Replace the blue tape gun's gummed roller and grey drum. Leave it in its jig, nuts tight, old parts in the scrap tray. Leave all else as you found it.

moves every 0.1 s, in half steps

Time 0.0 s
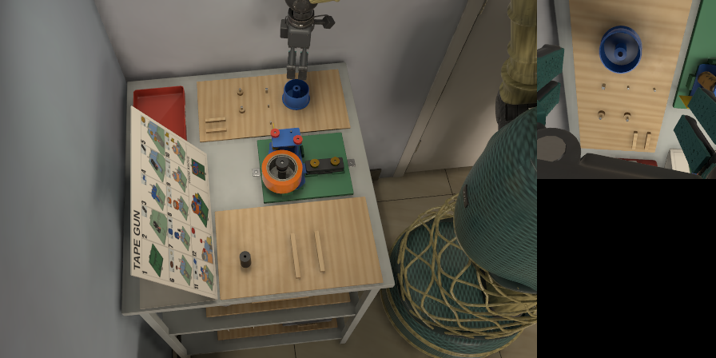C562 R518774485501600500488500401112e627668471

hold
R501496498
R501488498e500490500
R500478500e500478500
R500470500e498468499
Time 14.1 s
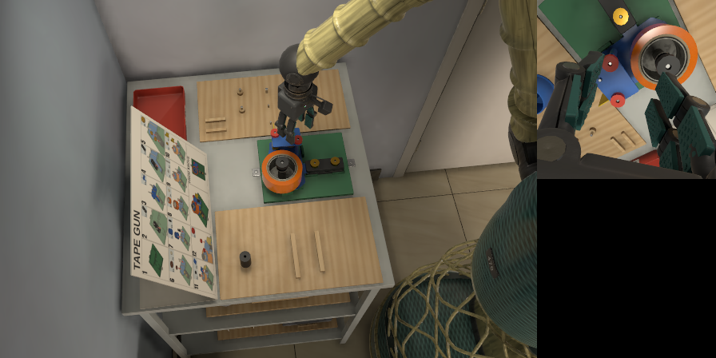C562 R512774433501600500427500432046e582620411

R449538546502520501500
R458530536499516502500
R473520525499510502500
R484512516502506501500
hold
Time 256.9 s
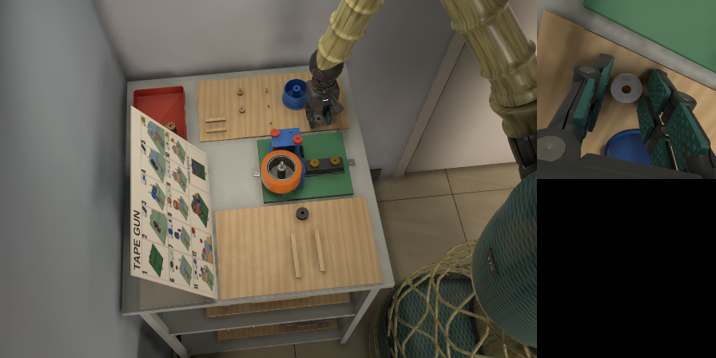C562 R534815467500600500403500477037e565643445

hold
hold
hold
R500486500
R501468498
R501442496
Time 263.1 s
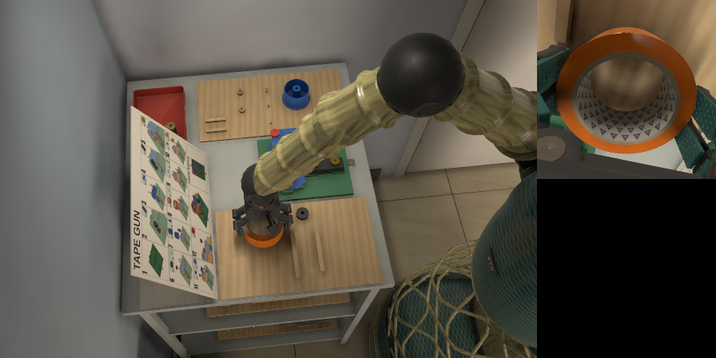C562 R493810381500600500400500491106e550647369

R500522500
R502512501
R502506501500500500510
hold
hold
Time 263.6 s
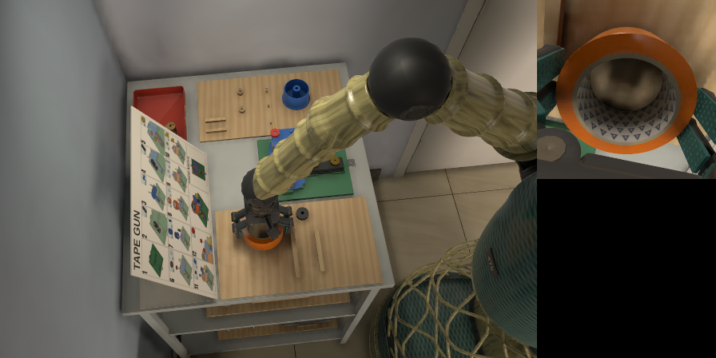C562 R493814381500600500400500491112e548649369

hold
hold
hold
R500486500
R500468500
R502444501
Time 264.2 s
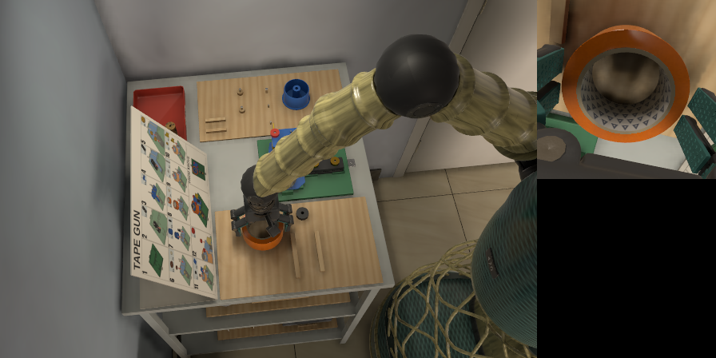C562 R493809381500600500400500491112e550647369

R506430506
R511432531
R519444557500500500476
R525452576
R528454586
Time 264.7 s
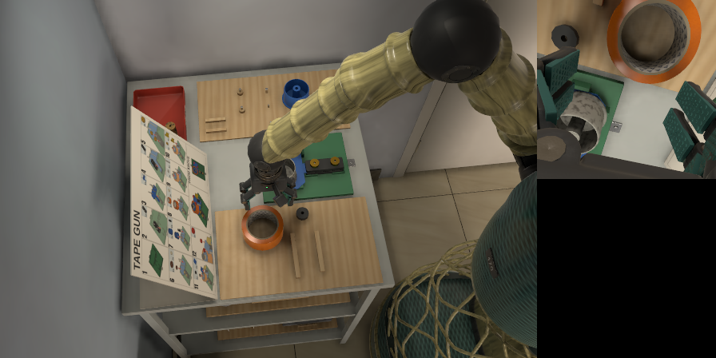C562 R497793395500600500400500491088e561635375

R531468589
R531482591
R527494581
R522498567
R516498546
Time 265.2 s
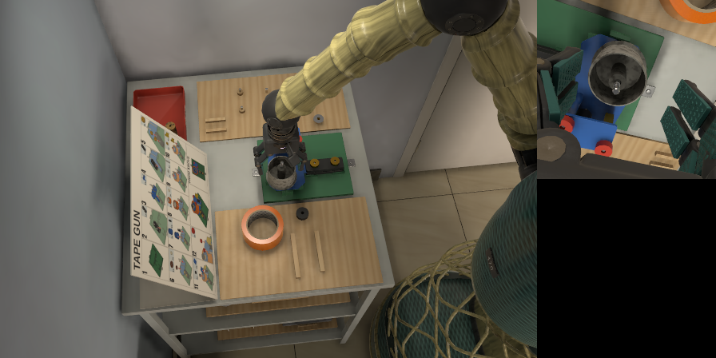C562 R505789416500600500400500491088e566630391

R511500525
R504500512
hold
hold
hold
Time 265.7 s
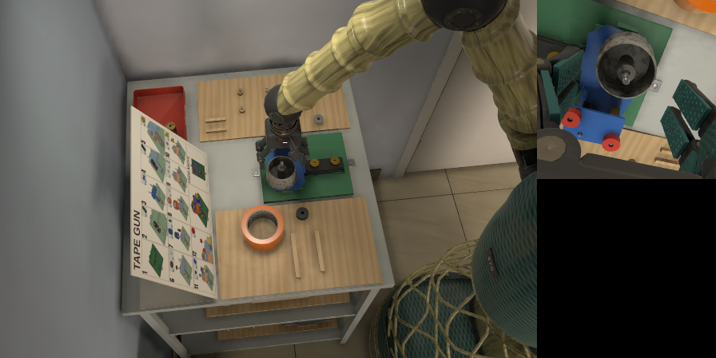C562 R506789419500600500400500491088e566630393

hold
R501510498
R501522498
R501534498
R498540499
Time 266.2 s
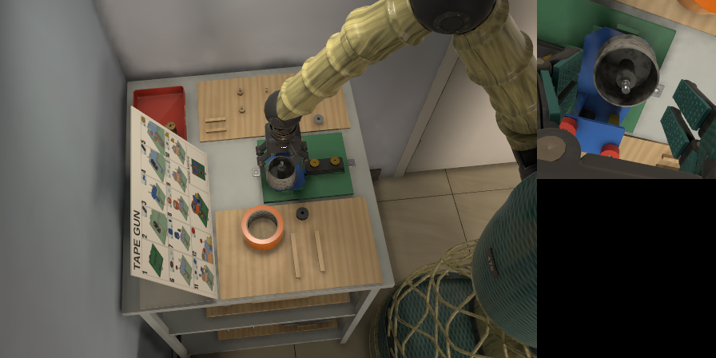C562 R506795418500600500400500491088e563632394

R500542500
R500538500
R501528498
R501518498
R501508498
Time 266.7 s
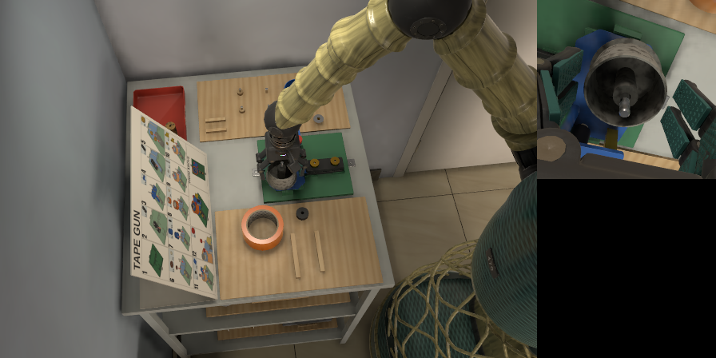C562 R506803418500600500400500491088e556637396

R503504499
hold
R500500500500500500475
hold
hold
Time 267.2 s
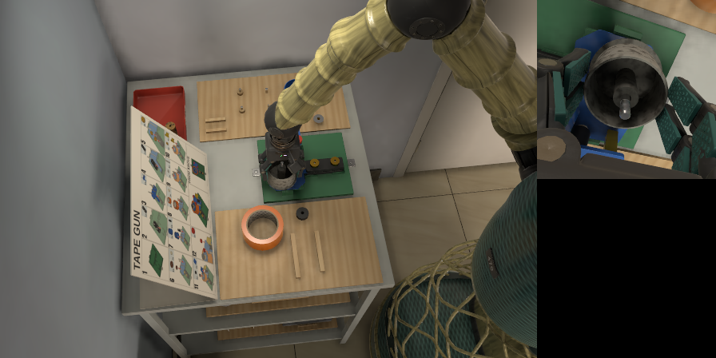C562 R506803418500600500400500491074e556638397

hold
hold
hold
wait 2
R501484498
R501466498
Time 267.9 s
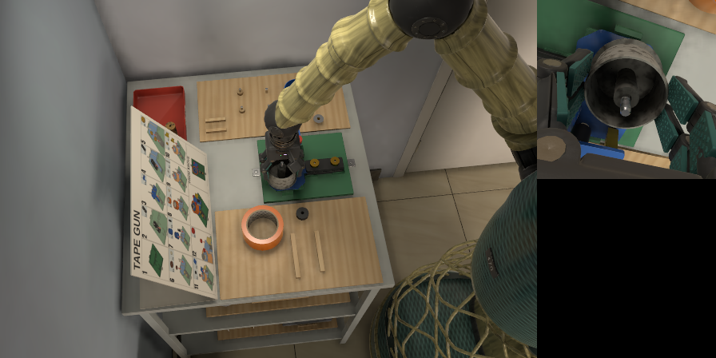C562 R506801418500600500400500491073e557637396

R500440500
R500420500e554456489
R500412500e563454488
R497416501e558460484
R482436511498496499500e535478495
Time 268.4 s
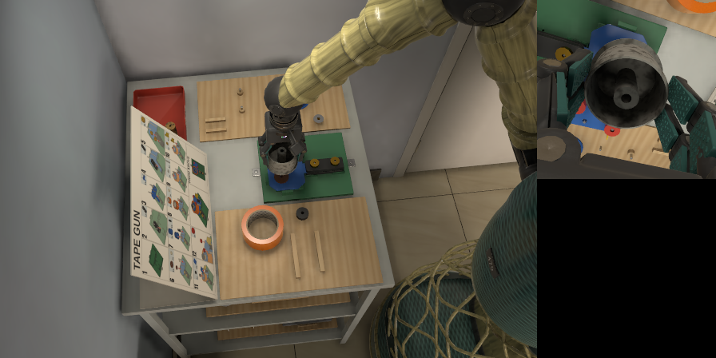C562 R505780419500600500400500491073e571626392

R463458523500492500500e507496511
R437486542501486498500
R419506557501480498500
R409514562500478500500
R407514562499480502500
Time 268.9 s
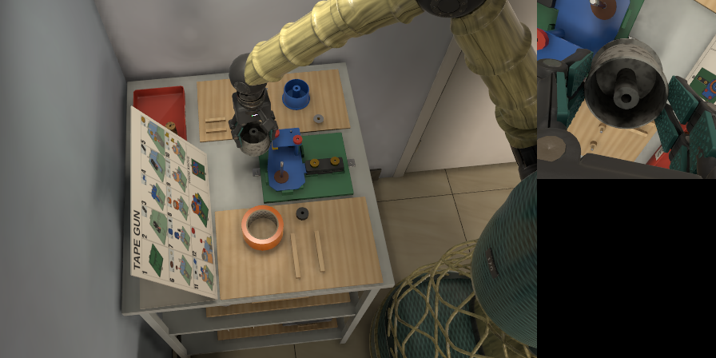C562 R486779432501600500403501475073e564631401

R410512560501480503500
R410512560501478503500
R407512562501478503500
R407514562501478503500
R409514562501478503500
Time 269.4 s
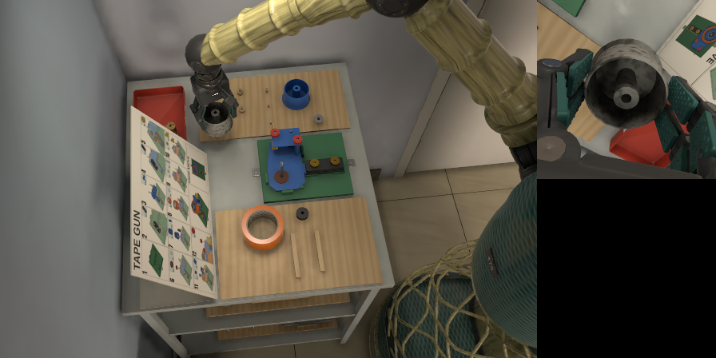C562 R461782449501600500410501456073e549646416

R410516560499480502500
R411520558499480502500
R411526558501478503500
R411530558501478503500
R413534557501480503500
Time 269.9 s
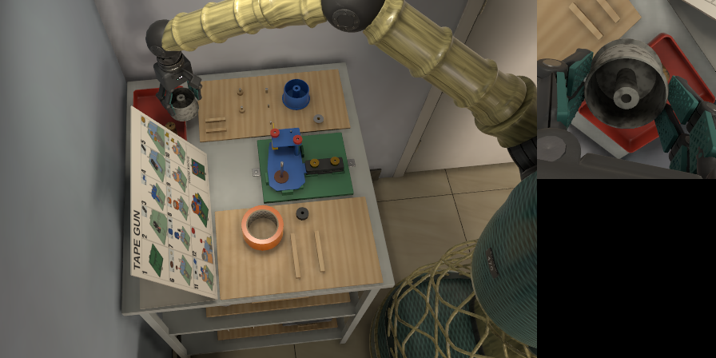C562 R436789466502600500421501439073e536669430

R416536554501482504500
R421540551501482504500
R443546538501486503500
R465552522501492503500
R483554507
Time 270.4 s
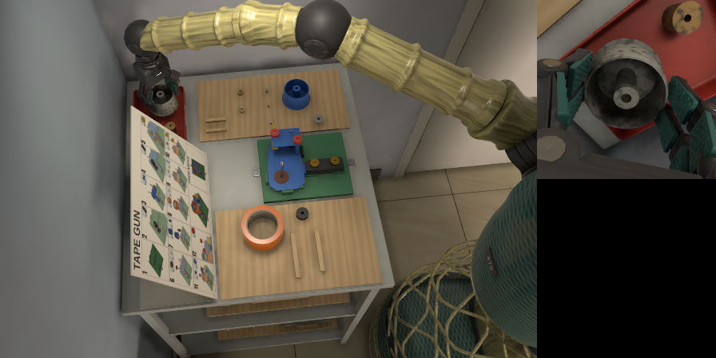C562 R421802477501600500429501430073e526696438

R496550499499498502500
R499540496
R501528498
R501514498
R501504496500500500515
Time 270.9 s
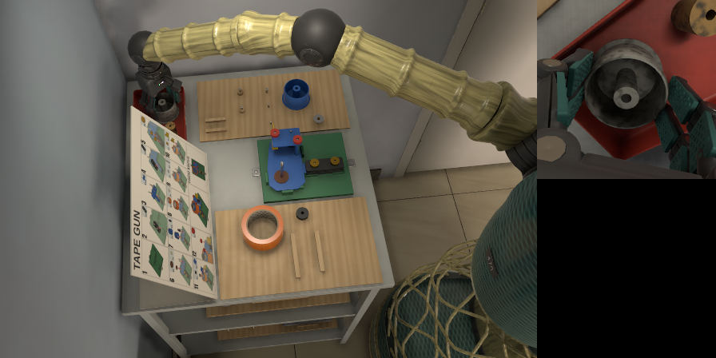C562 R421810477500600500429500429073e524703438

hold
hold
hold
hold
hold
R501484498
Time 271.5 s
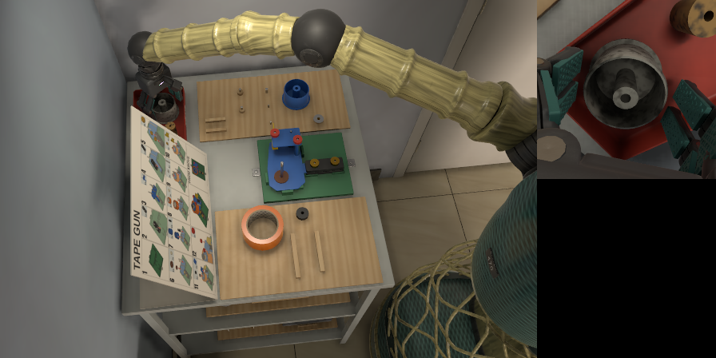C562 R421811477501600500430500429088e524703438

R501468498
R504446499
R513434500
R533442503500504500500
R559464505500506500500
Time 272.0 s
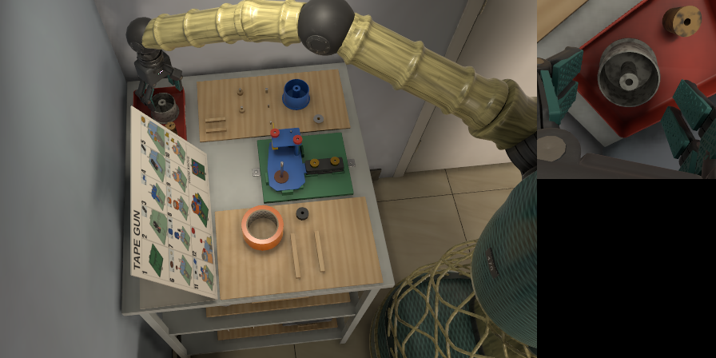C562 R424798477500600500429500430088e527691438

R584484507500508500500
R598494510500510500500
R604498510501512498500
R606498511501512498500
R606498511501510498500
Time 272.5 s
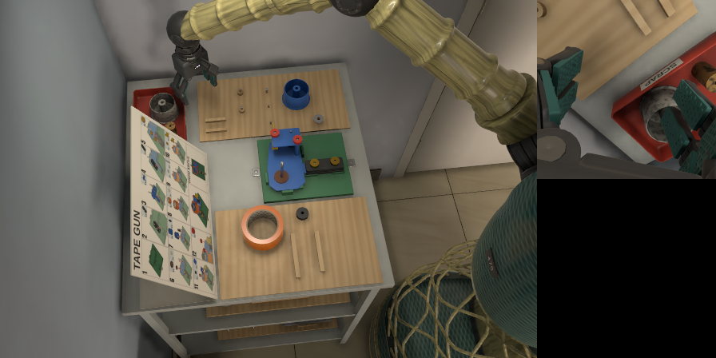C562 R450796480499600500422500437088e540668441

R606498513499510497500
R606500513499510497500e551446519
R604500512501510498500
R604500512501512498500
R604498512501512498500
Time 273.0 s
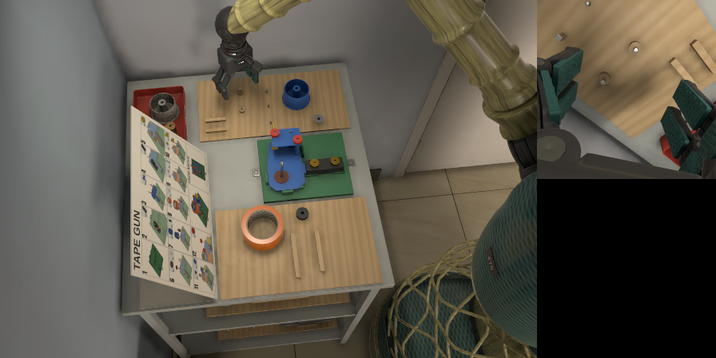C562 R479796483499600500416500445088e555652444

R604498512501510498500
R604498512501510498500
R602500511499510497500
R598500510499510497500
R585500510501510498500
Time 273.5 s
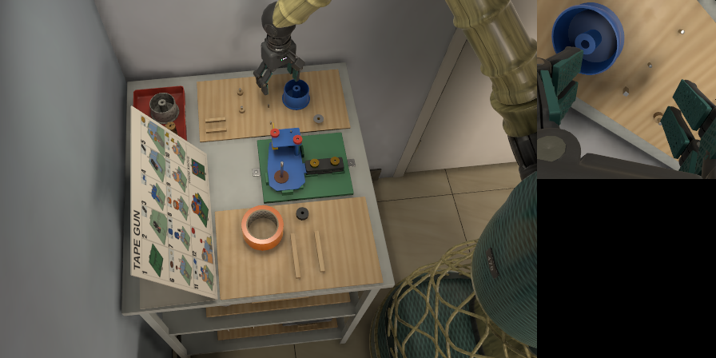C562 R507796486500600500411500454088e568641447

R567498508501508498500
R545498505
R529500501500502500500
R515500501
hold
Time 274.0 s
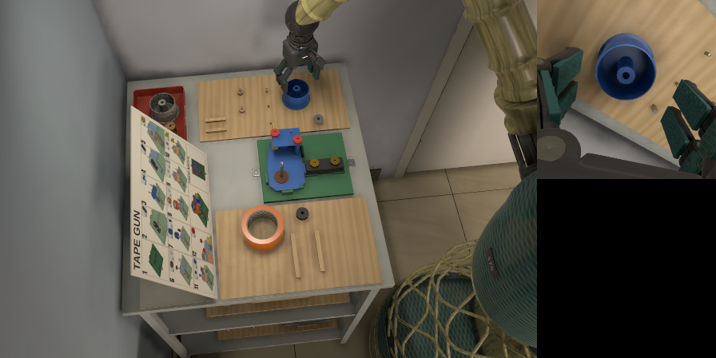C562 R519796487499600500409499457088e574638448

R498498499501500498500
hold
R500500500
R500510500
R500520500
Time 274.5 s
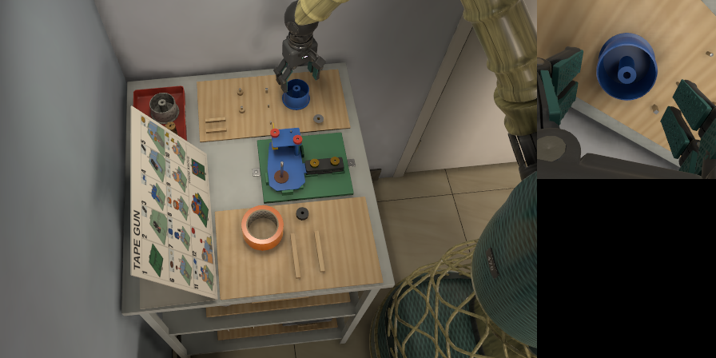C562 R519797488500600500409500458088e573638448

R498532499
R498538499
R501540498
R501536498
R501528498
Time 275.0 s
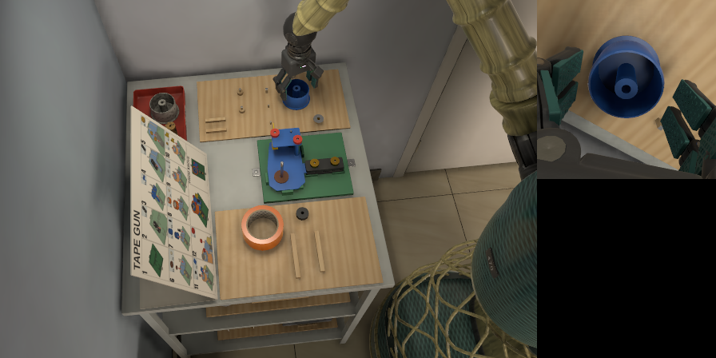C562 R518807488501600500409501457088e567645452

R501518498
R501508498
R503504499
hold
hold
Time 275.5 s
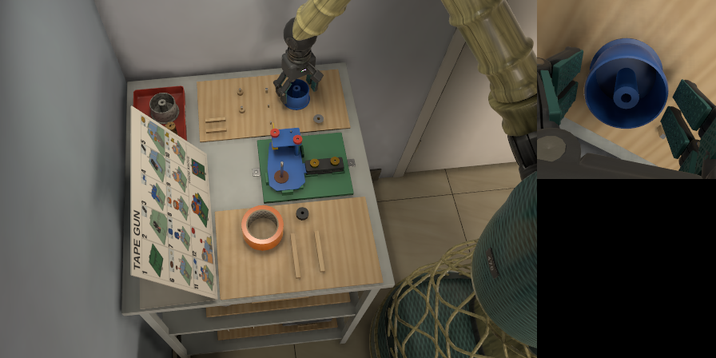C562 R519810488500600500410500457088e566646453

R500498500500500500475
hold
hold
R501500498
hold
hold
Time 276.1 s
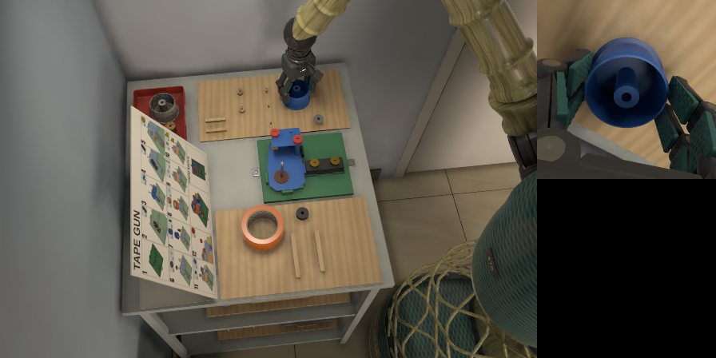C562 R518810488500600500410500457073e566646453

R501486498
R501470498e518482496
R499450491
R496434480500504500500
R490428454500508500500
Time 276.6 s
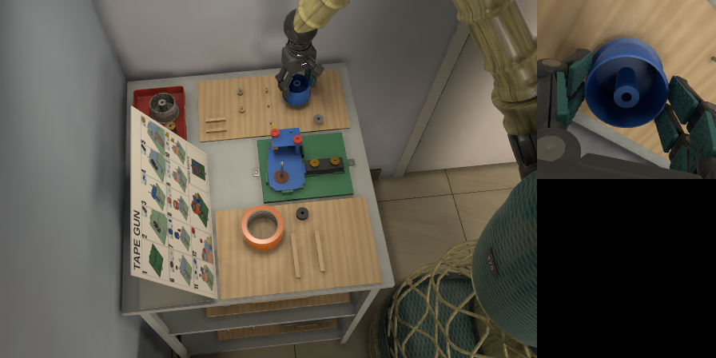C562 R518800486500600500409500459073e571640449

R483432431500510500500
R483438420501512498500
R483444418500514500500
R482452416498516499500
R481462411498516499500
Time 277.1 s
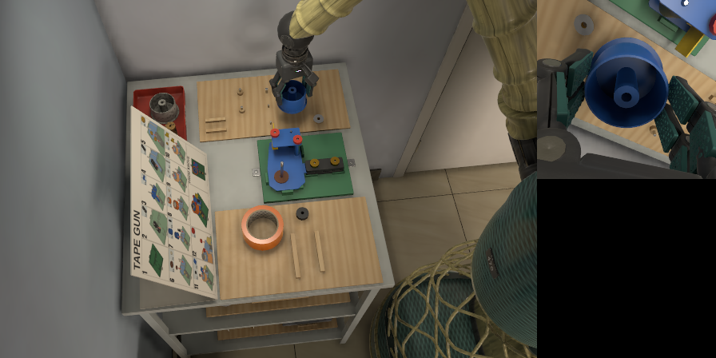C562 R513784465500600501405500470073e574629427

R478474404498516499500
R477484399500516500500
R477488406500516500500
R480488411498514499500
R484492423498512499500e500496449
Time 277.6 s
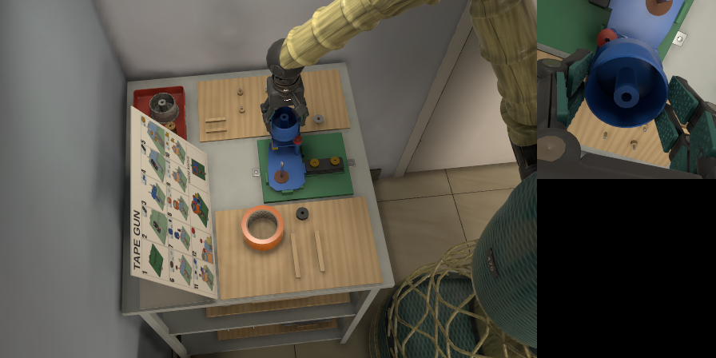C562 R507779440501600501401501485073e572626403

R487494439497510501500e501498460
R491494459497508501500e501498473
R494496475e501498485
R498498489500502500500e499500496
hold
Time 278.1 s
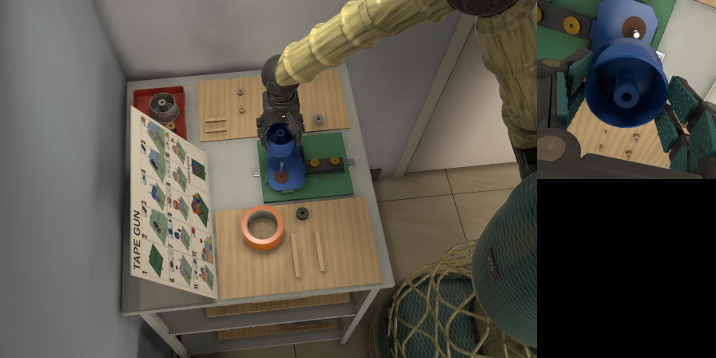C562 R505778429500600500400500491073e572625396

hold
R501504492
R501508484
R503510478
R505510474
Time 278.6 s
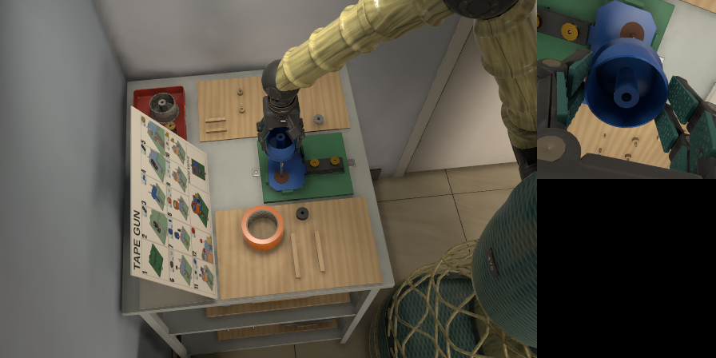C562 R505780426500600500400500491073e571626395

R503510473
R502510475
R501508477
R503506480
R503504484
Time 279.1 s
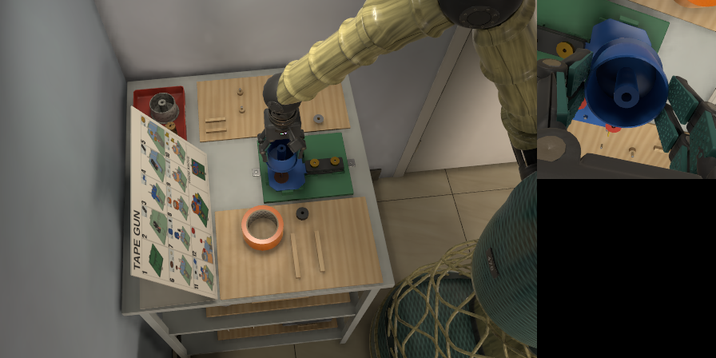C562 R505782420500600500400500491073e570627391

R501504490
R501506496
R501508498
R500508500
R500510500
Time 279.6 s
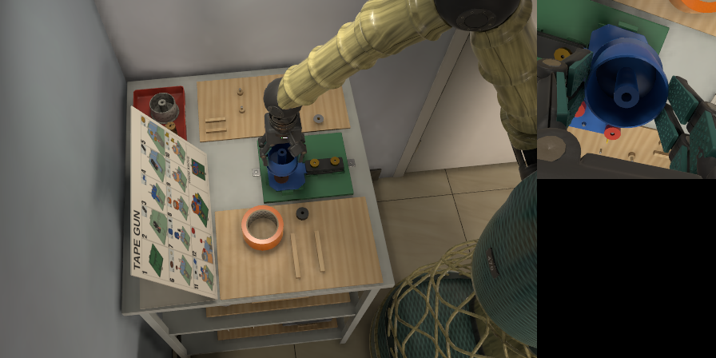C562 R506784419500600500400500491073e569627391

R500510500
R500510500
hold
hold
hold
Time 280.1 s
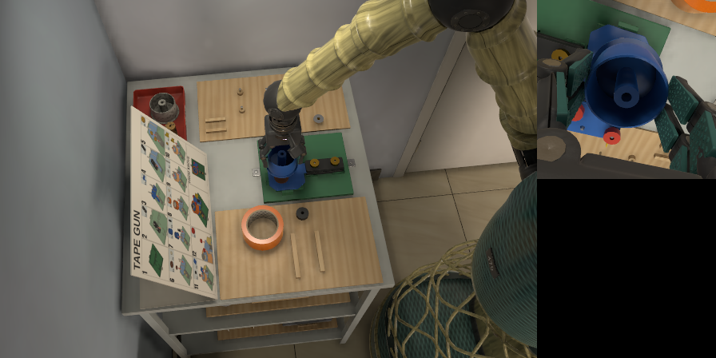C562 R506786419500600500400500491073e567628391

R500512500
R500526500
R500540500
R501550498
R501572498
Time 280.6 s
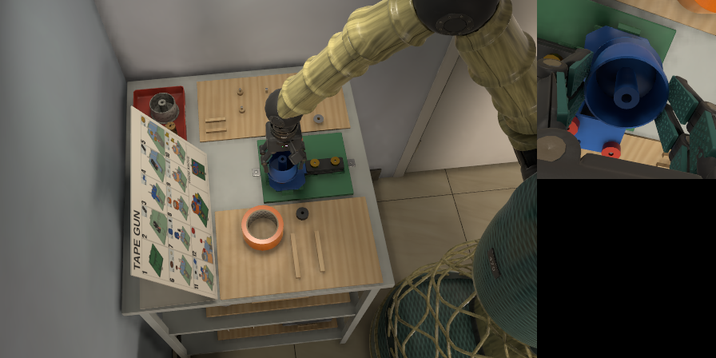C562 R506795419500600500400500491073e562632393

R497562501
R500536500
R500518500
R500512500
R498506499500500500515
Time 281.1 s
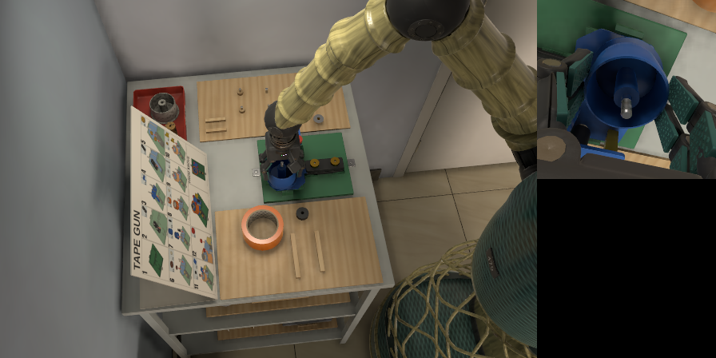C562 R506803419500600500400500491073e555638396

R500500500
R500500500
hold
hold
hold
R501484498
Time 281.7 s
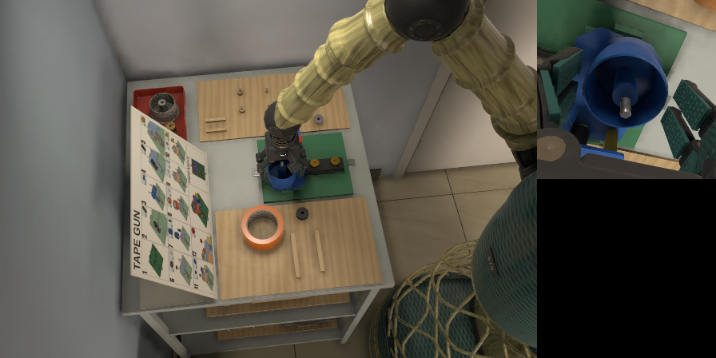C562 R506803419500600500400500491089e555638396

R501466498
R501446498
R499434491
R492446468
R481470443500500500524
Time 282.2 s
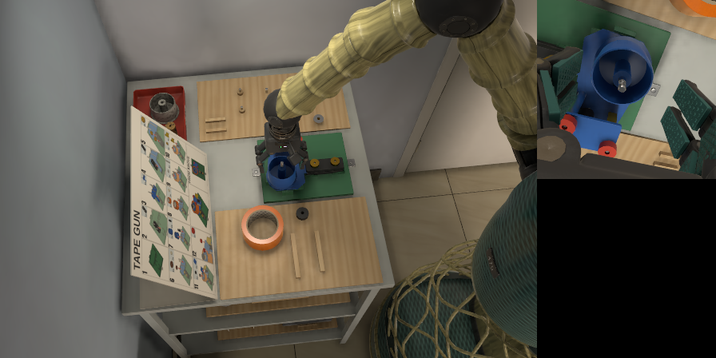C562 R505790416500600500400500491088e564631390

R472496421
R467512404
R467524404
R470532408
R474534420
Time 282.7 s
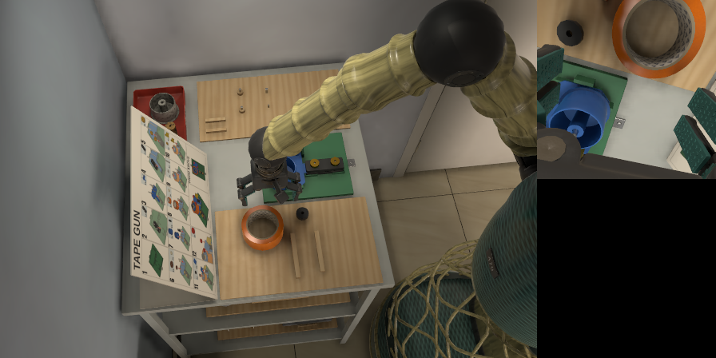C562 R496794392500600501400500491112e561636372

R479532436
R487522458
R494512475
R498504489
hold
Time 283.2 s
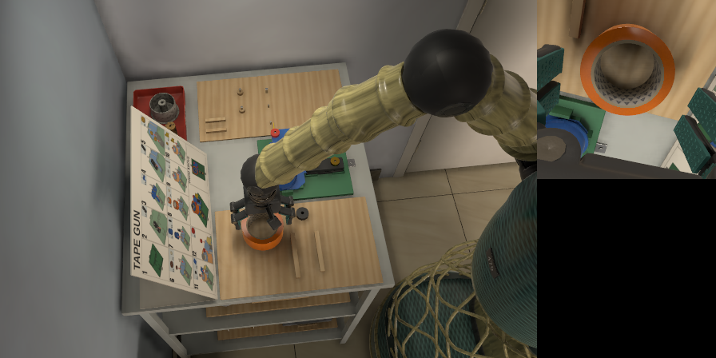C562 R493799381500600501400500491112e558641365

hold
hold
hold
R498510499
R497524501
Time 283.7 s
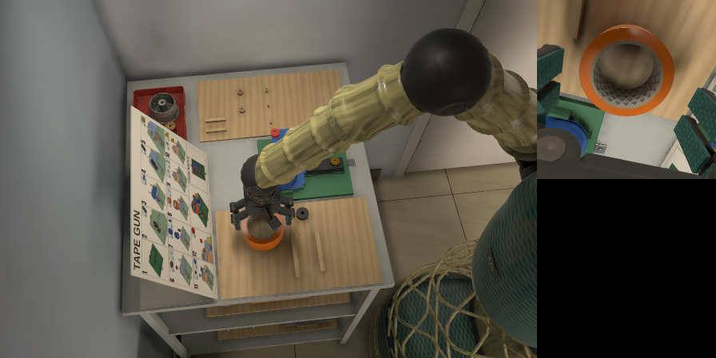C562 R493800381500600500400500491112e557641365

R497536501
R500542500
R501542498
R501540498
R500530500
